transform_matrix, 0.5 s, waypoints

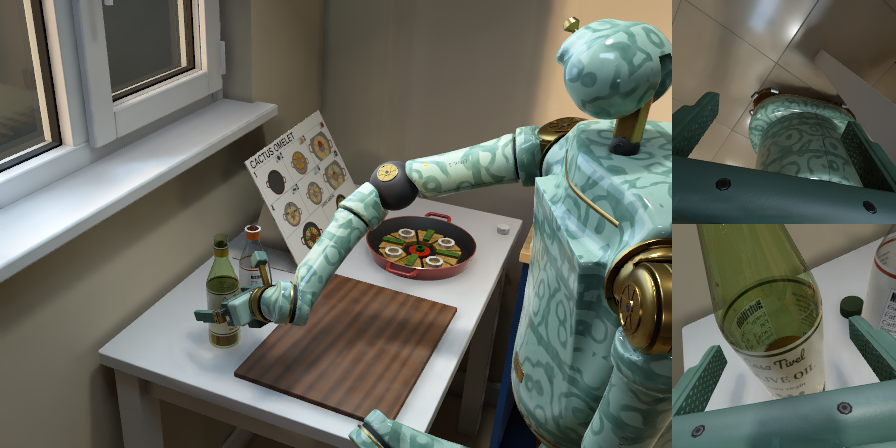R 677 -260 853, 70 -58 -42, -64 -77 1, 110. L 377 165 709, 0 0 -100, 0 -100 0, 110. Base. Camera 442 931 1662, 1 -89 -46, -100 -4 4
right matrix: 0.329 -0.638 0.697 0.677 -0.266 -0.770 -0.579 -0.260 0.906 0.005 -0.423 0.853; gripper: 0.110
left matrix: 1.000 0.000 -0.001 0.377 0.000 -1.000 0.000 0.165 -0.001 0.000 -1.000 0.709; gripper: 0.110
base: 0.000 0.000 0.000

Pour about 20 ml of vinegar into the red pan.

right matrix: 0.327 -0.629 0.705 0.607 -0.258 -0.777 -0.574 -0.227 0.909 0.006 -0.417 0.888; gripper: 0.096
left matrix: 1.000 0.000 0.000 0.377 0.000 -1.000 0.001 0.165 0.000 -0.001 -1.000 0.709
